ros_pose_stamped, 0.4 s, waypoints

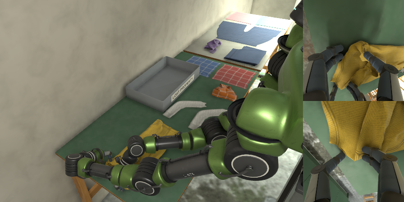R 524 261 19, 0 -1 -100, -27 -96 1, 40, tips 0 -29 145, 12 28 146, -12 28 146. L 677 245 31, 1 -38 -93, 4 -93 38, 49, tips 0 34 145, 12 -33 147, -12 -33 147. Base. Camera 39 663 1004, 48 -61 -62, -80 -59 -4
right_pose: {position: {x: 0.5240, y: 0.2608, z: 0.0188}, orientation: {x: 0.990, y: -0.138, z: 0.000, w: 0.003}}
right_gripper: {position: 0.0399}
right_thumb: {thumb_x: 0.0000, thumb_y: -0.0288, thumb_z: 0.1454}
right_index: {index_x: 0.0115, index_y: 0.0282, index_z: 0.1461}
right_middle: {middle_x: -0.0115, middle_y: 0.0282, middle_z: 0.1463}
left_pose: {position: {x: 0.6775, y: 0.2453, z: 0.0310}, orientation: {x: 0.981, y: 0.019, z: 0.002, w: 0.192}}
left_gripper: {position: 0.0495}
left_thumb: {thumb_x: 0.0000, thumb_y: 0.0339, thumb_z: 0.1454}
left_index: {index_x: 0.0115, index_y: -0.0325, index_z: 0.1469}
left_middle: {middle_x: -0.0115, middle_y: -0.0328, middle_z: 0.1467}
base: {forward: 0.0000, left: 0.0000, turn_left: 0.000}

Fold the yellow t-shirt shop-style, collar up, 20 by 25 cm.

right_pose: {position: {x: 0.5240, y: 0.2604, z: 0.0153}, orientation: {x: 0.990, y: -0.138, z: -0.001, w: 0.001}}
right_gripper: {position: 0.0261}
right_thumb: {thumb_x: 0.0000, thumb_y: -0.0201, thumb_z: 0.1454}
right_index: {index_x: 0.0115, index_y: 0.0227, index_z: 0.1460}
right_middle: {middle_x: -0.0115, middle_y: 0.0215, middle_z: 0.1462}
left_pose: {position: {x: 0.6782, y: 0.2442, z: 0.0274}, orientation: {x: 0.984, y: 0.019, z: 0.002, w: 0.178}}
left_gripper: {position: 0.0334}
left_thumb: {thumb_x: 0.0000, thumb_y: 0.0253, thumb_z: 0.1454}
left_index: {index_x: 0.0115, index_y: -0.0231, index_z: 0.1469}
left_middle: {middle_x: -0.0115, middle_y: -0.0244, middle_z: 0.1468}
